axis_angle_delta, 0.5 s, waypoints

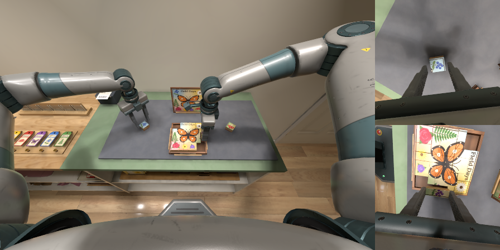R 485 -82 86, 1 0 -100, 100 -3 1, 64. L 573 251 65, 0 0 -100, 73 -69 0, 56. Base. Head 0 52. Camera 130 2 607, 61 0 -79, 0 -100 0

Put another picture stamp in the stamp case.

right position: -0.2 0.1 0.0; rotation: -0.20 0.18 0.96 0.9; gripper: 5.4
left position: 0.1 0.2 0.0; rotation: 0.25 0.13 0.96 0.5
base: 0.0 0.0 0.0
